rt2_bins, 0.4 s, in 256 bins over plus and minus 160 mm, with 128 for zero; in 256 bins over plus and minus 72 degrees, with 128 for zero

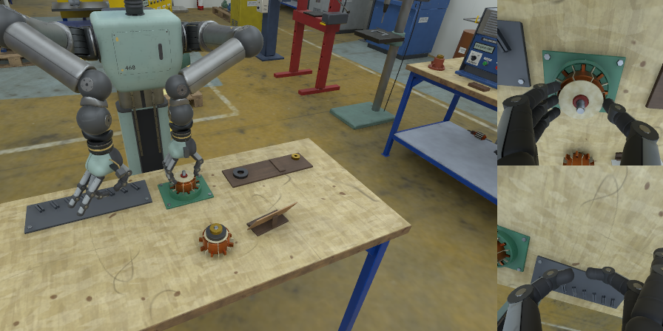R 605 -210 155, 0 0 -100, 44 -90 0, 15, tips 0 -17 129, 23 103 129, 0 15 130, -23 103 129. L 494 25 80, 0 -3 -100, 0 100 -3, 67, tips 0 44 145, 23 -38 147, 0 -41 147, -23 -39 147. Base. Camera 1402 -196 771, -73 38 -57, 43 90 5

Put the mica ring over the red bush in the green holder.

0 128 128 128 128 128 128 224 128 128 128 128 128 128 128 128 128 128 128 128 128 128 128 128 128 128 114 128 130 128 128 127 128 128 125 128 128 127 128 128 128 128
